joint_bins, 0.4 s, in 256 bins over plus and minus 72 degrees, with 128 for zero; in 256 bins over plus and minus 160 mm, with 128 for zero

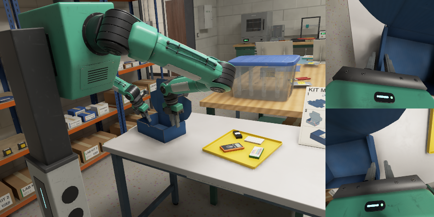R joints 58 29 -94 101 52 -76 85, 502 -85 90, 11 0 -99, -14 -99 -1, 26. L joints 62 39 -107 102 32 -55 80, 545 171 55, 40 -6 -91, -14 -99 0, 26. Torso joints 823. Base. Camera -438 -880 590, 69 65 -31, 66 -75 -9

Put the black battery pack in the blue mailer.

128 128 128 128 128 128 128 59 139 129 129 132 156 120 115 59 129 128 128 128
